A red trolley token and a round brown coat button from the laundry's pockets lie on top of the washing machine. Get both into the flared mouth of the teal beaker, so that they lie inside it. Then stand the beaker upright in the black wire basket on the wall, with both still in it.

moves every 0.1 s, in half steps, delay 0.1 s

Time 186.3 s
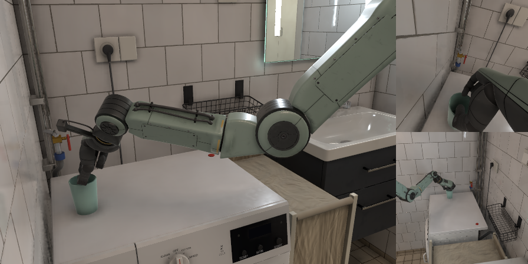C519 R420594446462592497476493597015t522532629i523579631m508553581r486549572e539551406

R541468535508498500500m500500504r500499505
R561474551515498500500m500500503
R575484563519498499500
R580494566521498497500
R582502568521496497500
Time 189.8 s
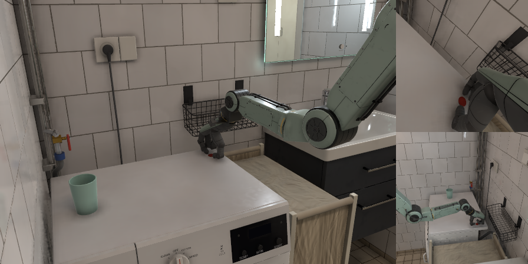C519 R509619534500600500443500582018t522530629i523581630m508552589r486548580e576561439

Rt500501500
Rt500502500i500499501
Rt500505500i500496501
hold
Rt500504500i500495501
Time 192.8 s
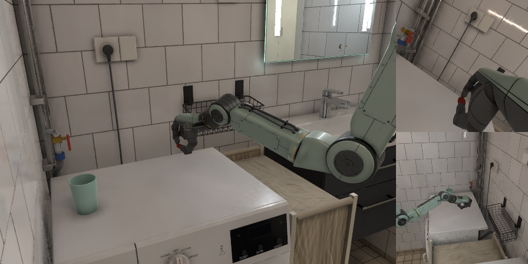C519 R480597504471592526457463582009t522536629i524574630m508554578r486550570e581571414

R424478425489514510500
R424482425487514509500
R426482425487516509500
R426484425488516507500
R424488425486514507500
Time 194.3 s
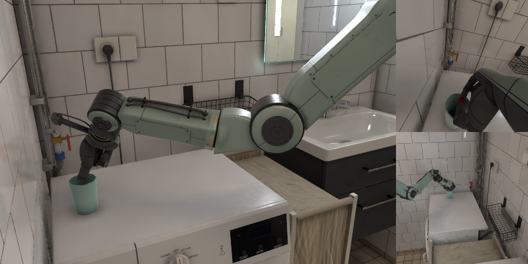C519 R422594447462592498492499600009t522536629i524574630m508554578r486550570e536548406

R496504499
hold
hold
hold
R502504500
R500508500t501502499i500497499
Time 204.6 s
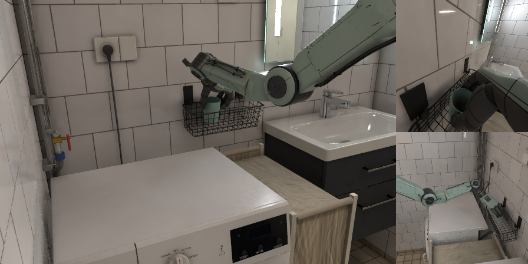C519 R511581572477585547580490559058t520517648i527594650m505594650r484589646e555538457

R500526502
R498514501
hold
R500502500
hold
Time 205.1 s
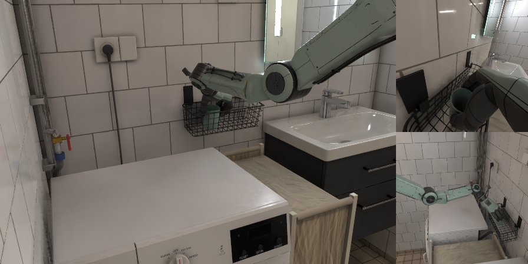C519 R511586573477585547580490559058t521517648i527594650m505594650r484589646e555537458

hold
R500502500t499506500i500496500m500498500
Rt499500500i500499500m500500501
Rt500499500i500501500m500501500r500501500
Ri500501500
R500500500t500499500i500501500m500501499r500502500
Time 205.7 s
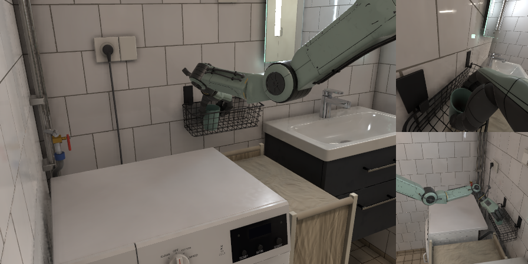C519 R511586573477585547580490559061t521515649i527596650m505595650r484589646e555537458

R500496500i500501500m500502500r500502500
Rt500495500i500505500m500505500r500506500
R500492498t499492500i500508500m500508500r500512500
R503480497t499492500i500508500m500508500r500515500
R504464493t499495500r500511500
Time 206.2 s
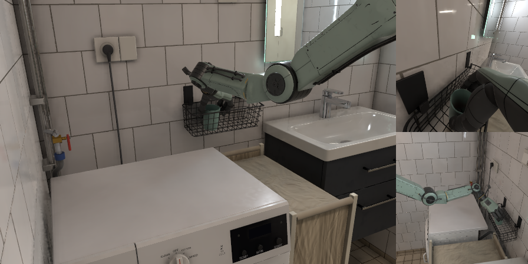C519 R511584573477585547580490559076t520508649i527603650m505603649r484601646e555538457

R509442488
R515424483
R526414480
R538414475
R551420470
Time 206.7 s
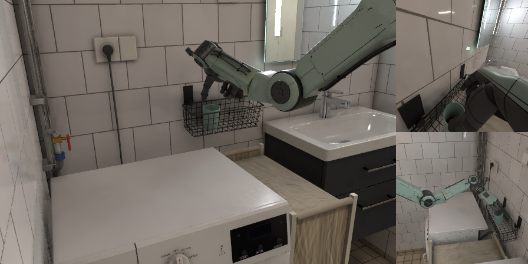C519 R517563568477585547580490559080t520506649i527605650m505605650r484607646e559543454

R560432466
R567448466
R568462470
R554478477
R537488485
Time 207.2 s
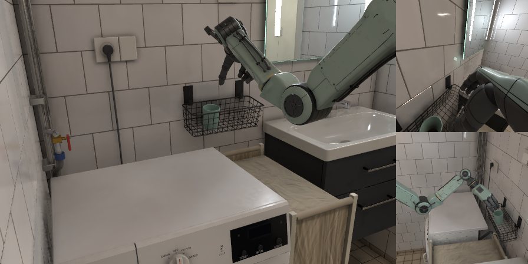C519 R532550560476585547580490559080t520506649i527605650m505605650r484607646e565550451

R518494492
hold
hold
hold
hold
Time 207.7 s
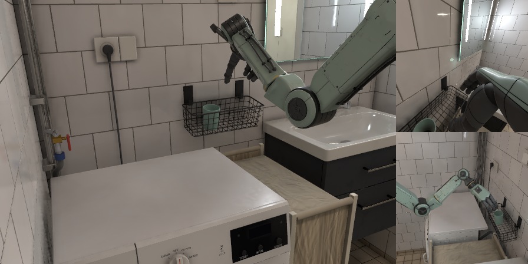C519 R536549558477585547580490559080t520506649i527605650m505605650r484607646e568552450

hold
hold
hold
hold
hold
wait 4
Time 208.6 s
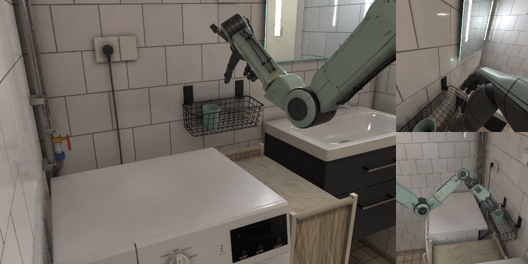C519 R536549558477585547580490559080t520506649i527605650m505605650r484607646e567552450

hold
hold
hold
hold
hold
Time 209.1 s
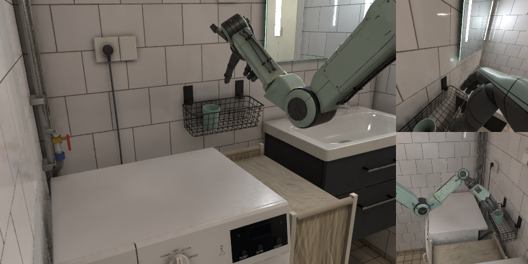C519 R536549558477585547580490559080t520506649i527605650m505605650r484607646e567552450

done
